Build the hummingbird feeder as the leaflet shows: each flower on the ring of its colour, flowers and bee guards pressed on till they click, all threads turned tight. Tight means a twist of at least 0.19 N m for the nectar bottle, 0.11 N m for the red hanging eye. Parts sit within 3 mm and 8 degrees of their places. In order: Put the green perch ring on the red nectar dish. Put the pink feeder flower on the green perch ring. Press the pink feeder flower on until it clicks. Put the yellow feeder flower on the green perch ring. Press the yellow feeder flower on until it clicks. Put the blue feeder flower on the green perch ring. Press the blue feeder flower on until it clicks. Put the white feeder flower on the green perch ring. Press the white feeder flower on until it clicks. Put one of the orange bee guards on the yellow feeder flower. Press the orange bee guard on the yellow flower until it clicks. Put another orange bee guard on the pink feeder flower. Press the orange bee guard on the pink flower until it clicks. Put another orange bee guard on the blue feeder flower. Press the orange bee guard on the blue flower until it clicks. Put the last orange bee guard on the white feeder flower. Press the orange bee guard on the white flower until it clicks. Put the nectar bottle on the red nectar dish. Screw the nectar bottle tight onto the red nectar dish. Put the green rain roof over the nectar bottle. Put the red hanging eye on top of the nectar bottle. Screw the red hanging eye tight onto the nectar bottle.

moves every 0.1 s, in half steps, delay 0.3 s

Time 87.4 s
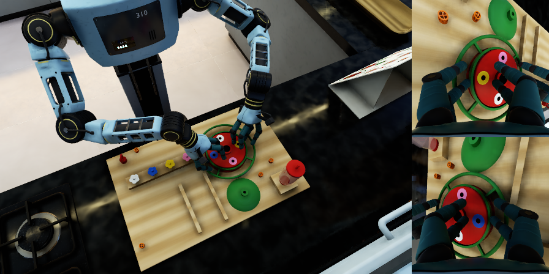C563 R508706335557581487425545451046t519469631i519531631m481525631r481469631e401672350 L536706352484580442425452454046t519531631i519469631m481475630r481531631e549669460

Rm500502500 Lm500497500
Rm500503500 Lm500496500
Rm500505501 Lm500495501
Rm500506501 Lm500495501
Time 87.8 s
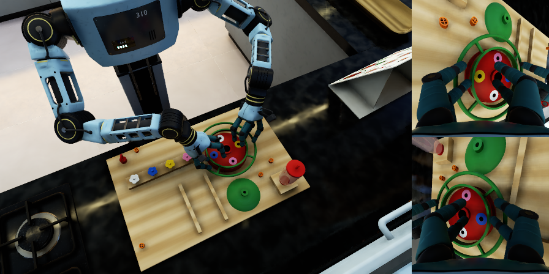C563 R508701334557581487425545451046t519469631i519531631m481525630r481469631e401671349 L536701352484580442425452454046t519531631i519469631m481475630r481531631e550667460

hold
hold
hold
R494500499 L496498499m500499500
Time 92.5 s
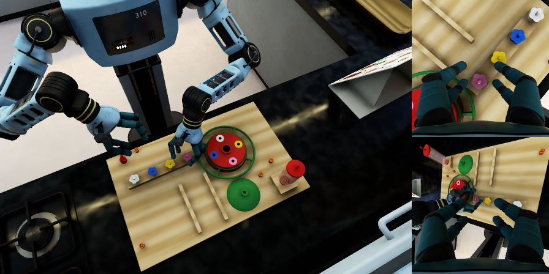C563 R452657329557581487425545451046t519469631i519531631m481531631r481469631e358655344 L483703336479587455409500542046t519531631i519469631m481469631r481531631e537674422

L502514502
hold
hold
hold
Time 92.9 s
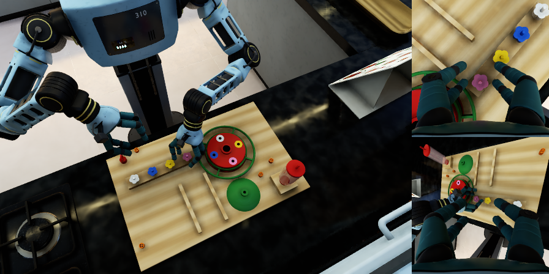C563 R452657329557581487425545451046t519469631i519531631m481531631r481469631e358655344 L483705336479587455409500542046t519531631i519469631m481469631r481531631e537675422

hold
L500500502t500488500i500511501m500512500r500489501
L500502502t500496499i500505500m500506499r500495500
Lt500488497i500518496m500519495r500482496
Lt500495500i500505500m500505500r500495500
Lt500497501i500504501m500500501r500500501
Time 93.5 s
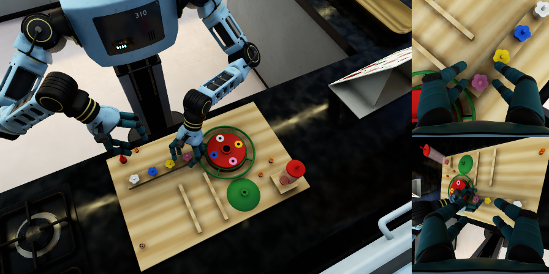C563 R452657329557581487425545451046t519469631i519531631m481531631r481469631e358655344 L483706336479587455409500542043t519529631i519471631m481470631r481529631e537675423

Lt500501501i500500501m500502500r500497500
Lt500492497i500514495m500517494r500483494
Lt500484493i500526488m500528488r500471488
Lt500486494i500522489r500473488
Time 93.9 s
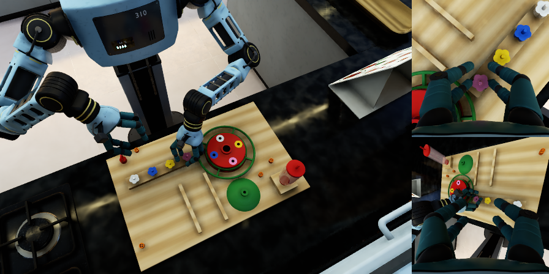C563 R452657329557581487425545451046t519469631i519531631m481531631r481469631e358655344 L483706336479587455409500542023t519520630i519481630m481478631r481523631e537675423

L502494502t500507503i500489504m500501500r500498500
L508472501i500483507m500501501r500498501
L520450499500498500500t500509504m500502501
L555448497500494500500
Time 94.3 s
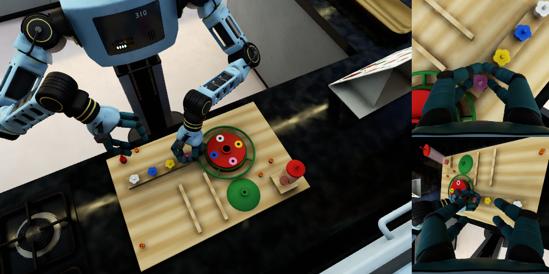C563 R452657329557581487425545451046t519469631i519531631m481531631r481469631e358655344 L483706336479587455409500542000t519509626i519498624m481479630r481521631e537675423

L592460494500488500500m500504500r500496500e530478518
L622474490500484500500m500505499r500495499
L637484490500482500500
L641488488500484500500m500506498r500494498
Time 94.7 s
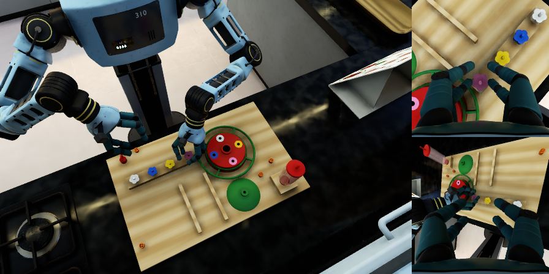C563 R452657329558581487425545451046t519469631i519531631m481531631r481469631e358655344 L486701336480587455409500541021t519519631i519482631m481478632r481522632e538673422

L635494490500484500500
L610504492500486500500m500506498r500494498
L577512494500488498500m500507498r500493497
L545514498
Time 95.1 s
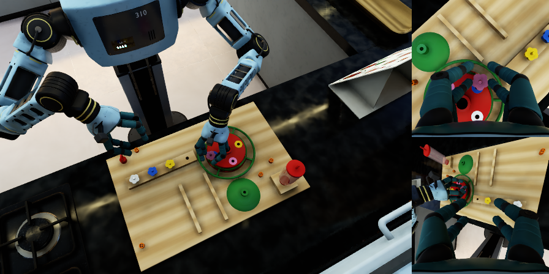C563 R452657329557581487425545451046t519469631i519531631m481531631r481469631e357655344 L507697333483587453406500533022t519519631i519481631m481478632r481522632e545669428

L524510499r500492497
Lm500508498
Lr500492498
Lm500509498
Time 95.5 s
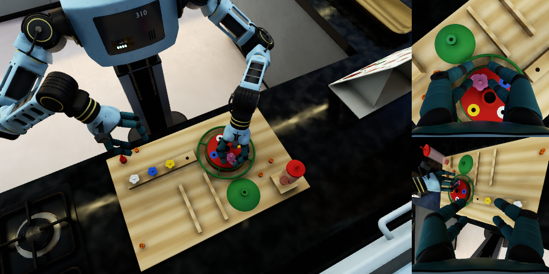C563 R452657329557581487425545451046t519469631i519531631m481531631r481469631e357655344 L523699332486587453404499526022t519519631i519481631m481478632r481522631e548666431

Lr500491498
Lm500509497
L500498502m500510497r500490498
hold
Lr500489497
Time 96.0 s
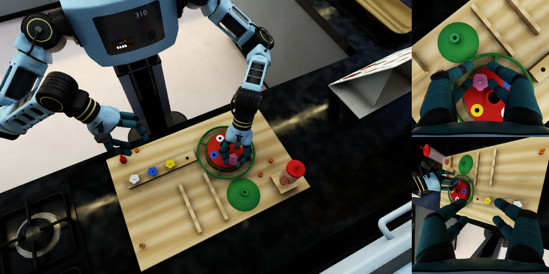C563 R452657329557581487425545451046t519469631i519531631m481531631r481469631e357655344 L524699332487587453403500526022t519519631i519481631m481479632r481522631e548666431

L500500502496500499500m500510497
L499504504492500497500
L499510504491500495500m500511496r500488496
L499516504
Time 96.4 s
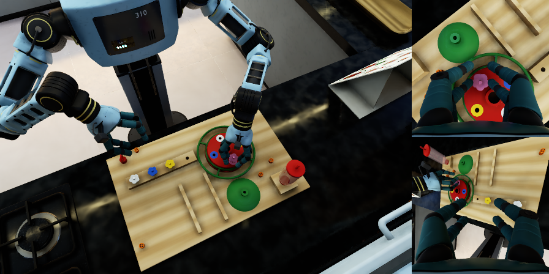C563 R452657329557581487425545451046t519469631i519531631m481531631r481469631e357655344 L524699332487587452403500526022t519519631i519481631m481479632r481522632e548666431

L501518504r500487496
Lm500512496
L500506502r500487496
hold
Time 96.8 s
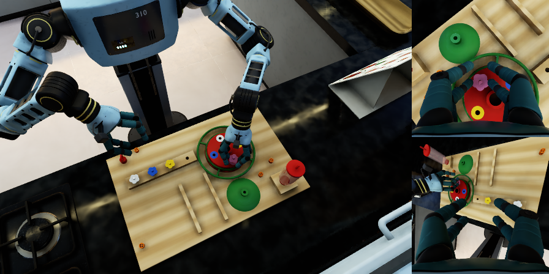C563 R452657329557581487425545451046t519469631i519531631m481531631r481469631e357655344 L524701332489585449403503526022t519519631i519481631m481479631r481521632e548667433

hold
Lm500513496r500486495
Lt500507500i500493500m500506497r500492496
Lt500514500i500486500m500498498r500501497
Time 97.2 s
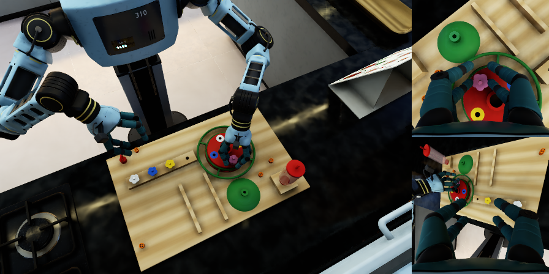C563 R452657329557581487425545451046t519469631i519531631m481531631r481469631e357655344 L524702332489585449403503526022t519519631i519481631m481479631r481521632e548667434

Lm500496498r500504498
Lm500494499r500505499
Lm500493500r500507500
Lm500493501r500508501
L500494502m500494501
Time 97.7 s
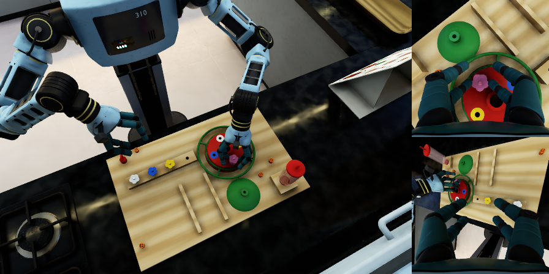C563 R452657329557581487425545451046t519469631i519531631m481531631r481469631e358655344 L524702332489585449403503526040t519529631i519473631m481477630r481522630e548667434

L500476502m500496501r500505501
L502458500r500503501
L521458495
L538474491e502492488
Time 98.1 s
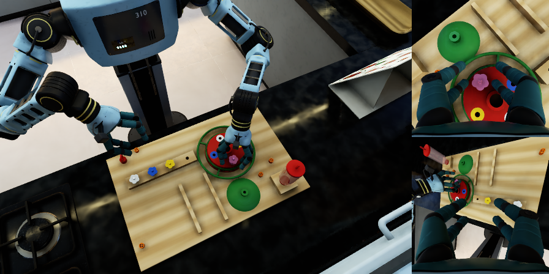C563 R452657329557581487425545451046t519469631i519531631m481531631r481469631e357655344 L524702332489585449403503526050t519533631i519467631m481470630r481529630e548667434

L546492488
R500498502 L538506491
L525514493
L512520498
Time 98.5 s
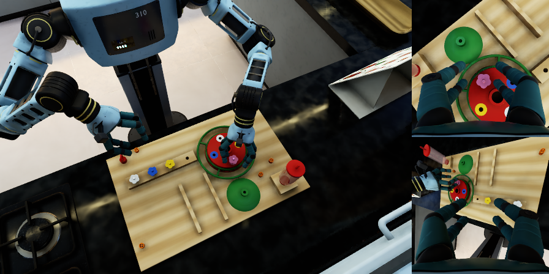C563 R452657329557581487425545451046t519469631i519531631m481531631r481469631e357655344 L527697331489585449403503526050t519533631i519467631m481467631r481533631e549665433

L506524501
L504524501r500499500
hold
L504520501
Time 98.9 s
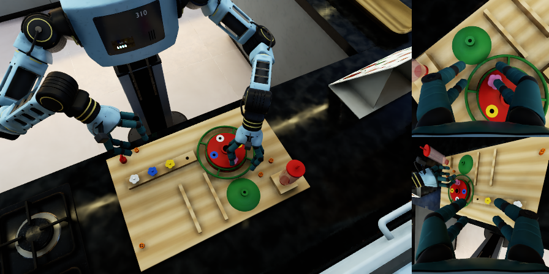C563 R452657329557581487425545451046t519469631i519531631m481531631r481469631e358655344 L532698329489585449403503526050t519533631i519467631m481467631r481534631e549666432

hold
Lr500498502
hold
hold
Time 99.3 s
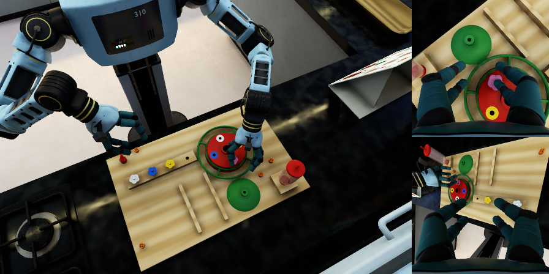C563 R451657329558581487425545451046t519469631i519531631m481531631r481469631e358655344 L532700329488585449403502526050t519533631i519467631m481467631r481534630e548666432

R483488508 L496490501t500498500i500504500m500504500r500496501
R464478515 L481470504501502496500t500493499i500510498m500510498r500490499
R453472520 L445468503499506496500t500489498i500517496m500517496r500483497
R453474522 L407476504498512498500t500501500i500498500m500498500r500500501
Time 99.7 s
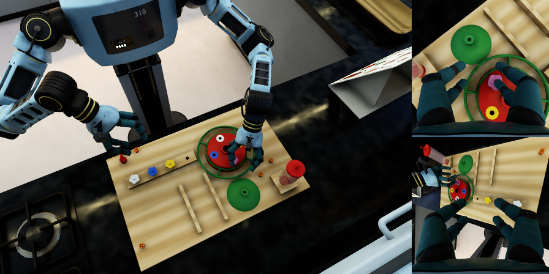C563 R451657329558581487425545451046t519469631i519531631m481531631r481469631e358655344 L532700329488585449403501526050t519533631i519467631m481467631r481534630e548666432

R463482519 L376494506500516500500r500505501
R476488511 L362504504502518502500m500490502
R489494505 L361510502502518502500t500502501
R496498501 L361512500502518502500e456528454
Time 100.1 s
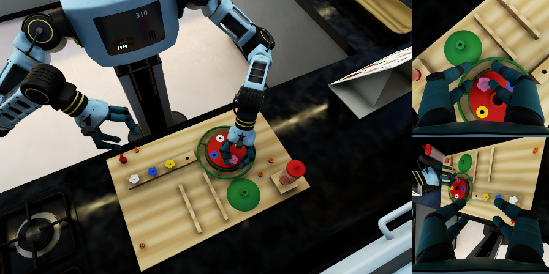C563 R445653331558581487425545451046t519469631i519531631m481531631r481469631e352653346 L523696329487585450404503529036t519528630i519476630m481476629r481525630e548666431

L363512502502518502500e450528453
L360510504502518502500
L360510504502518502500
L364510504500518502500
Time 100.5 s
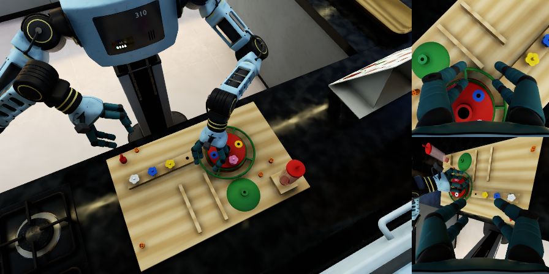C563 R442652332557581487425545451046t519469631i519531631m481531631r481469631e350652347 L500698329482586452408502539047t519532631i519469631m481469631r481531631e543669424

L387516503500516502500
L417518503500512502500
L449516503
L475510503
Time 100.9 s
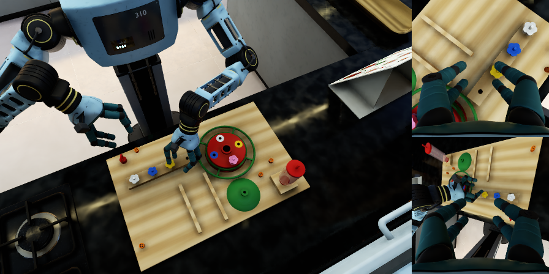C563 R442652332557581487425545451046t519469631i519531631m481531631r481469631e349652348 L477700330476586455412501548047t519532631i519469631m481469631r481531631e534673416

R501498504 L490504503
L496500503
hold
hold
